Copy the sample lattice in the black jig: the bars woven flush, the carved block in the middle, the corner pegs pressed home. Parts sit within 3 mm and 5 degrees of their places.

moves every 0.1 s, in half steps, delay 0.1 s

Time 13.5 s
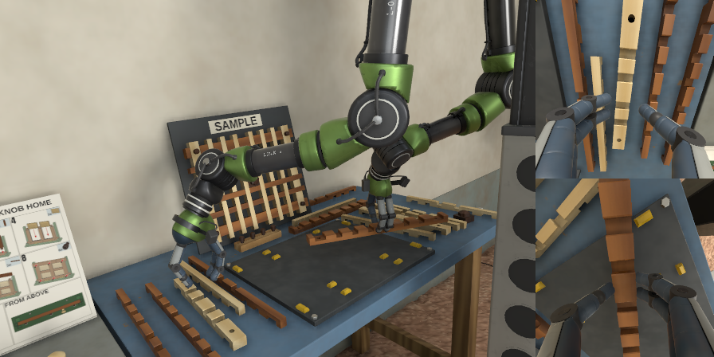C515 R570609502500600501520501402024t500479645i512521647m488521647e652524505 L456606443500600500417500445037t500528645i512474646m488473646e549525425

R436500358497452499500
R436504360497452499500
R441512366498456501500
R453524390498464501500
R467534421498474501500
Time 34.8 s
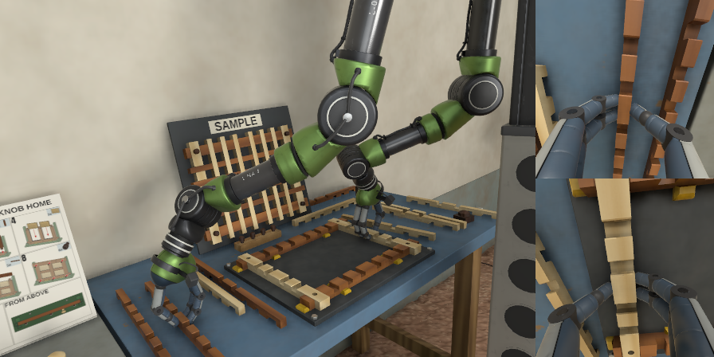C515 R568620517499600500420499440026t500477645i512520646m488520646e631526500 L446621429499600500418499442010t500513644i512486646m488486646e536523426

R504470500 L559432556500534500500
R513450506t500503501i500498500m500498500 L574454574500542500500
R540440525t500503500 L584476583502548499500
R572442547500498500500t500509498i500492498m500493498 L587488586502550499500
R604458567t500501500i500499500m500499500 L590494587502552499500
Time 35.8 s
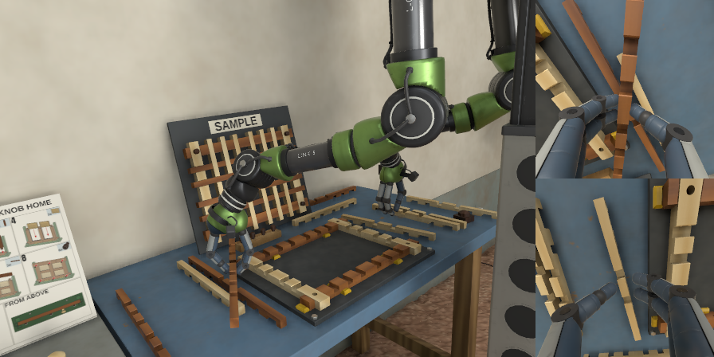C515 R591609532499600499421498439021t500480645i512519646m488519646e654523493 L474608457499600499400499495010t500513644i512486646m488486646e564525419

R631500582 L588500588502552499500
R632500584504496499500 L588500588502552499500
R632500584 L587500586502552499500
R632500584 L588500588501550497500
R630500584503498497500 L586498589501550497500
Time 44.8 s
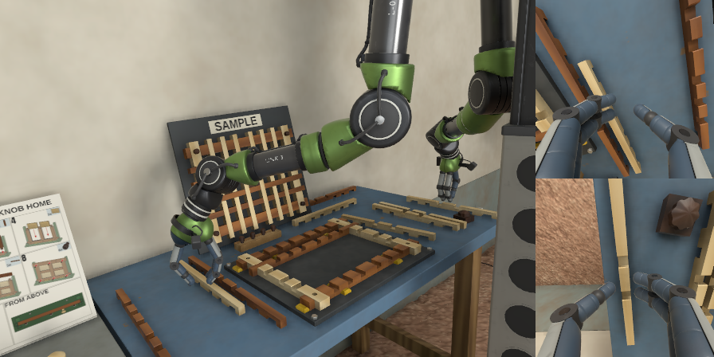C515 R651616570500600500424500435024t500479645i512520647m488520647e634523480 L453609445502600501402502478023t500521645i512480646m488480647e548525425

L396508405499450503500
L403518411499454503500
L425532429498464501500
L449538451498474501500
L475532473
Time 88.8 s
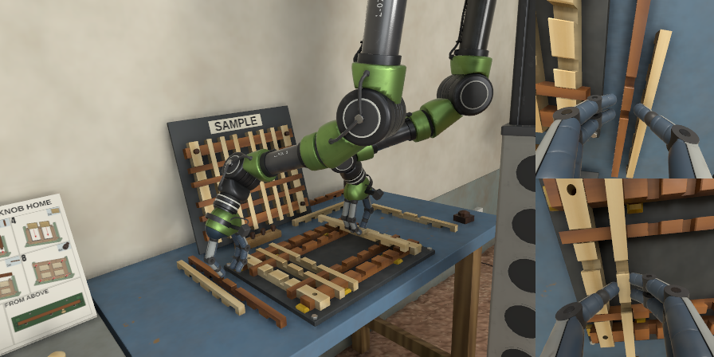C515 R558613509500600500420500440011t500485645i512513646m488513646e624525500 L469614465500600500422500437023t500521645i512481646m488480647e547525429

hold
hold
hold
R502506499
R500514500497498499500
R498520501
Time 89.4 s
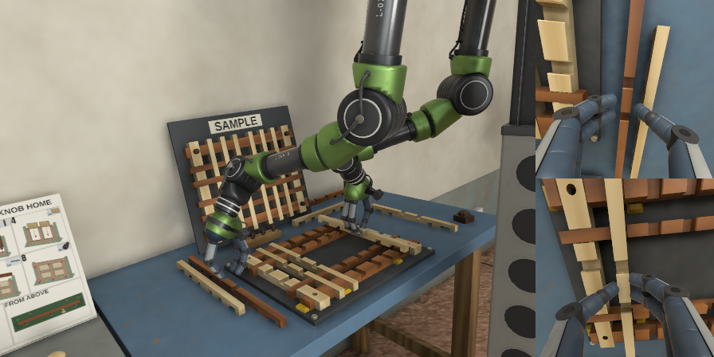C515 R558613509500600500420500440011t500485645i512513646m488512646e624525500 L469615465500600500420500440023t500521645i512481646m488480647e547525429

R500522500
R500522500
R502522499
R502520499
R502520499
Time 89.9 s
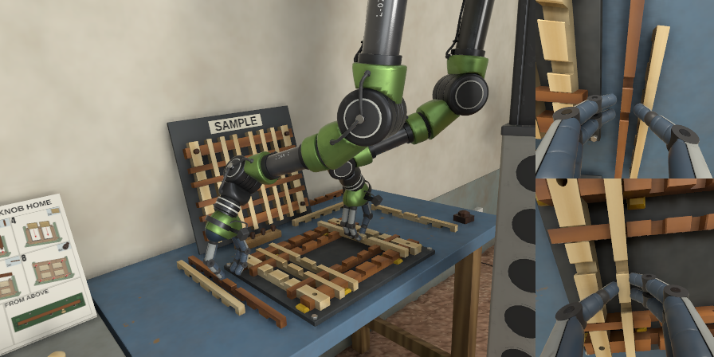C515 R557617509500600499421500439011t500485645i512513646m488512646e622525500 L469615465500600500420500440023t500521645i512481646m488480647e547525429

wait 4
Rt500510496i500492497m500491497
Rt500503499i500497499m500497499
Rt500499500i500501500m500501500
Rt500498500i500502500m500502500
Rt500497500i500503500m500503500
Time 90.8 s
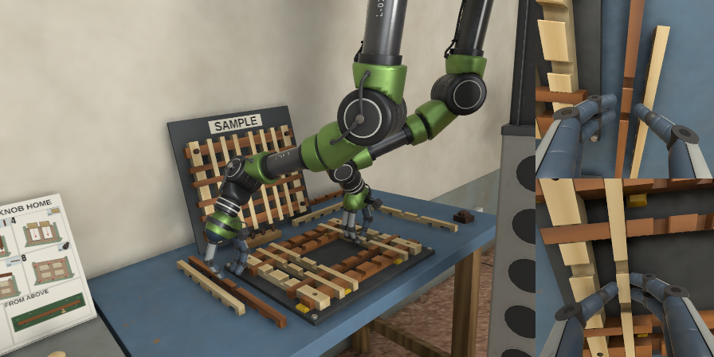C515 R557620509500600499421499439012t500484645i512513646m488513646e620524500 L469615465500600500420500440023t500521645i512481646m488480647e547525429

Ri500503500m500503500
Rt500498500
Rt500499500i500503500m500503500
hold
R502496499
R503490501i500501500
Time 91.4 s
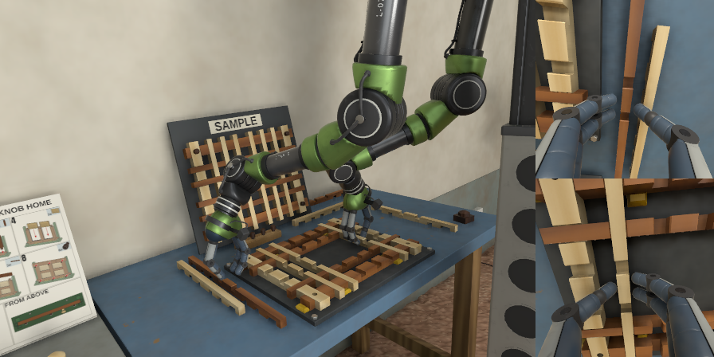C515 R557620509500600499421499439020t500480645i512518647m488518646e620524500 L469615465500600500420500440023t500521645i512481646m488480647e547525429

R504472500
R511452506t500499500i500502500m500502500
R534440525
R563442551i500501500
R589458573
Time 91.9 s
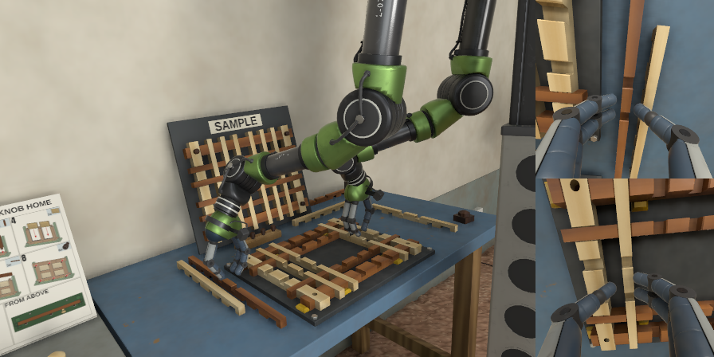C515 R560613511500600499421499439023t500480645i512520647m488520646e625525500 L469616465500600500420500440023t500521645i512481646m488480647e547525429

R604476586500502500500
R613488591
R616496592503502501500
R614498595
R616500594504502500500
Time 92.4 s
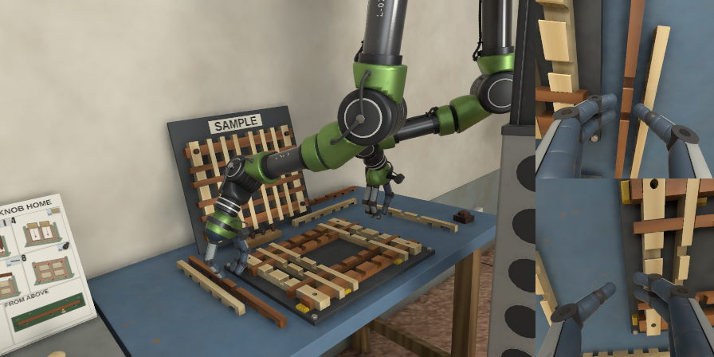C515 R580609527500600498420498440023t500479645i512520647m488520646e644525498 L469615465500600500420500440023t500521645i512481646m488480647e547525429

R616500594
R616500594
R613508591
R606518585
R584534566504502499500
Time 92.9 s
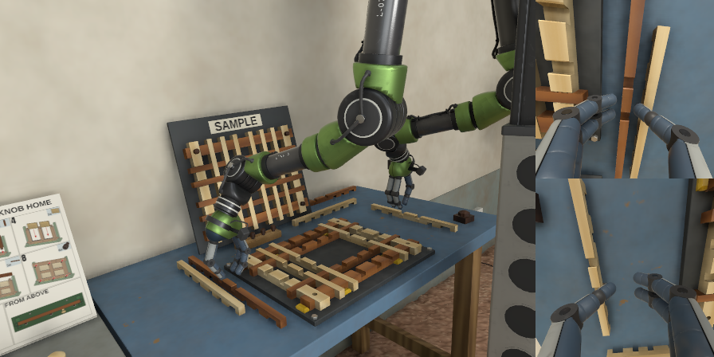C515 R602609546499600499420498440023t500479645i512520647m488520646e653523488 L469615465500600500420500440023t500521645i512481646m488480647e547525429

R559544546
R534536525
hold
R506508504
hold
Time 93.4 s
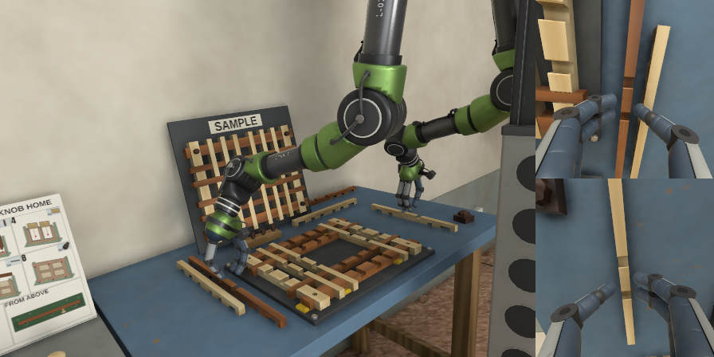C515 R611615553500600499419499441023t500479645i512520647m488520646e649523484 L469615465500600500420500440023t500521645i512481646m488480647e547525429

hold
hold
R500514500
R497528499t500503500i500496500m500497500
R499540498499500498500t500504500i500495500m500496500
R499540498i500495500
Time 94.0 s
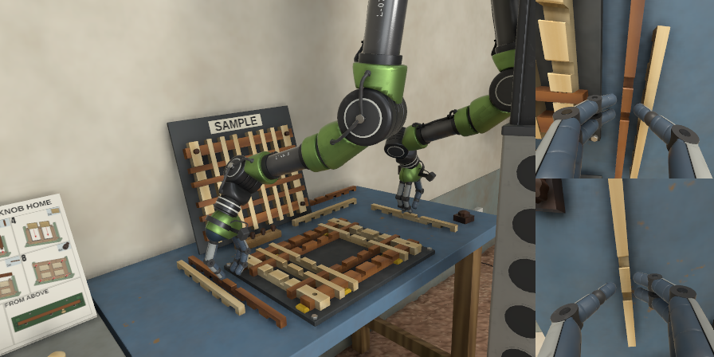C515 R611617553500600500419500441023t500480645i512520647m488520646e648523485 L469615465500600500420500440023t500521645i512481646m488480647e547525429

R501530497t500504500i500495500m500496500
Rt500504500i500495500m500496500
Rt500504500i500498500
Rt500499500i500500499m500496500
Rt500505498i500495498m500497499
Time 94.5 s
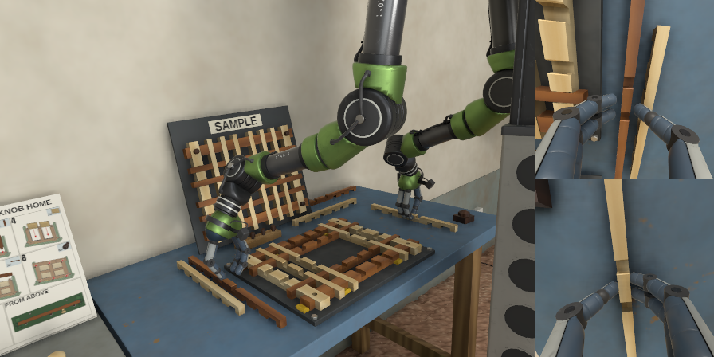C515 R611622553501600500419501441013t500484646i512514647m488515646e646524487 L469615465500600500420500440023t500521645i512481646m488480647e547525429

Rt500511495i500490496m500493497
R502496499t500517492i500486495m500490495
R502476499t500516493i500487495m500490496
R499452496t500514494
R480428482m500489496
R458420463
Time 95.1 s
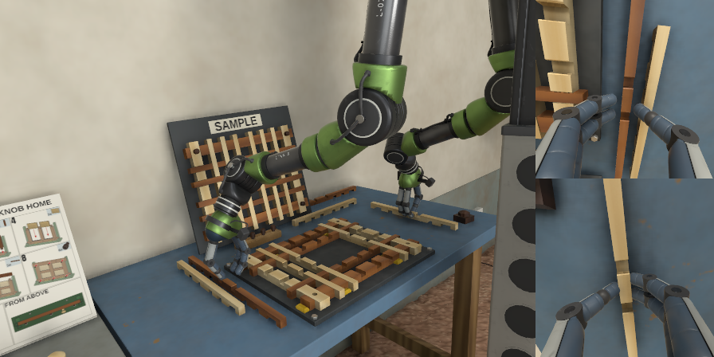C515 R611620553501600500419500441011t500486644i512514646m488514646e647524486 L469615465500600500420500440023t500521645i512481646m488480647e547525429

R431434439
R409458422500498500500
R396480410
R390492406
R389498402
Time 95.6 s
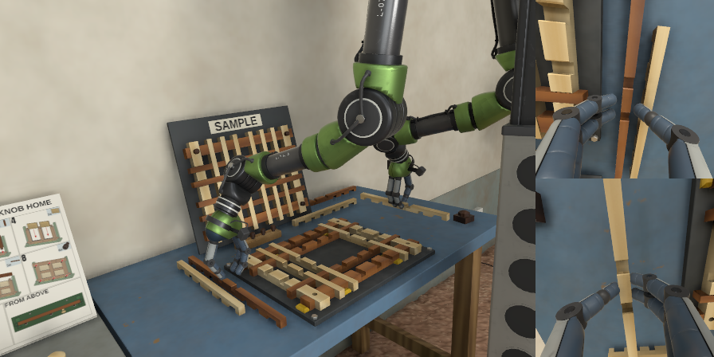C515 R598609542501600501420501441011t500486644i512514646m488514646e652523489 L469615465500600500420500440023t500521645i512481646m488480647e547525429

R388498400
R387500398
R387500398
R386500401499498503500
R386500401
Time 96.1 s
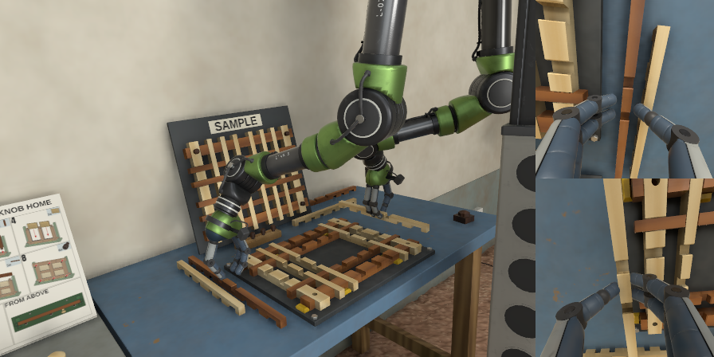C515 R578608526501600501420501440011t500486644i512514646m488514646e641525499 L469615465500600500420500440023t500521645i512481646m488480647e547525429

R389502402
R394506406
R414516424
R437524443
R463522465
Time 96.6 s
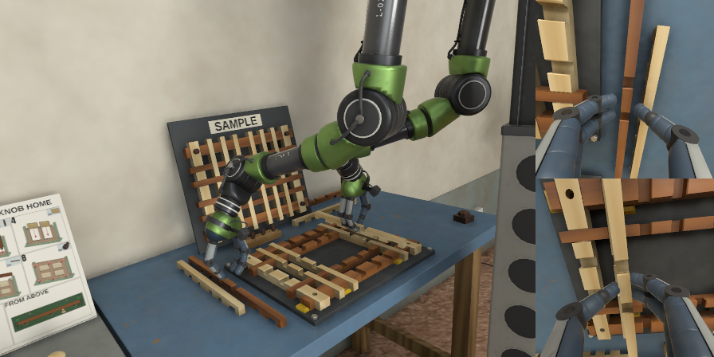C515 R554610506500600501420501440011t500486644i512514646m488514646e621525499 L469615465500600500420500440023t500521645i512481646m488480647e547525429

hold
R495504493498500501500
hold
hold
hold
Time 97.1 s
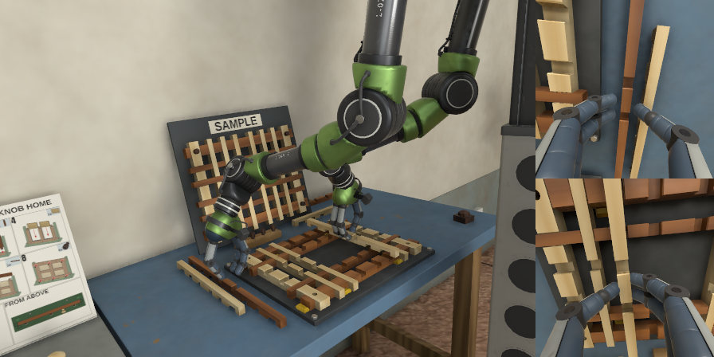C515 R549613502500600501420500440011t500486644i512514646m488514646e614523498 L469615465500600500420500440023t500521645i512481646m488480647e547525429

R501504502495500504500 L502512499498500501500
R499512503492502507500 L503526501t500496500i500503500m500505499
R500518504 L503536501i500504500m500506499
R499522503495502504500 L503536501t500496500
R501522502 L503526501t500496500i500504500m500505500
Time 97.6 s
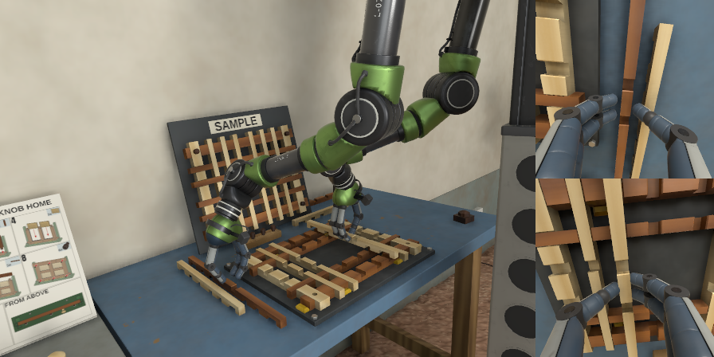C515 R548614502498600498420497440011t500486644i512514646m488514646e615523499 L469619465500600500420500439018t500519645i512482646m488483647e546525430

R502524499 L504516499t500498500i500504500m500504500
R502524499 Lt500501500m500499500
R502524499 Li500504500
R503518501 Lt500496499i500501500m500503499
Lt500489496i500505498m500509497
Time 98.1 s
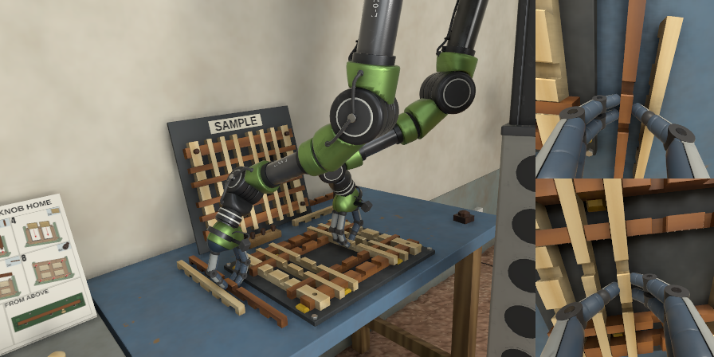C515 R548619502497600496420496441011t500486644i512514646m488514646e612523499 L469622465500600500420500440015t500518645i512486646m488486646e544525431

Rt500513495m500488495 Lt500483493i500509496m500513496
Lt500484493i500511495m500512495
hold
Lm500513495
Rt500510497i500490497m500491497
